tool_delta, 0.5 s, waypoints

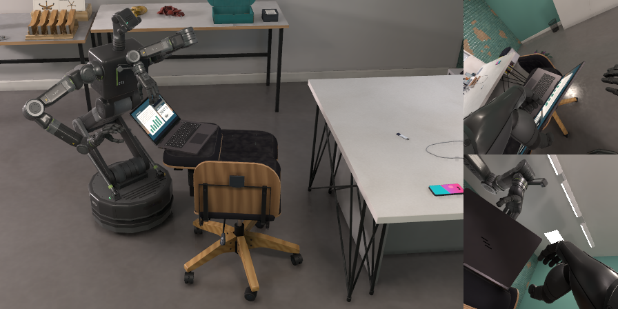R -543 1350 2351, 96 11 -25, 11 -99 -2, 52, tips 15 14 124, 21 80 126, 4 80 125, -12 81 122, -27 83 110. L -430 1229 2505, -2 100 2, -73 -3 68, 60, tips 15 -9 124, 21 -84 126, 4 -85 125, -12 -85 122, -28 -87 109. Base. Camera 2197, 0 53 85, 100 -1 0

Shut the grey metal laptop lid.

R500500500500500500500t500499500i500501500m500500500r500501500l500500500 L467413473500500501491t499499500i500500500m500500500r500500500l500500500 B500500500
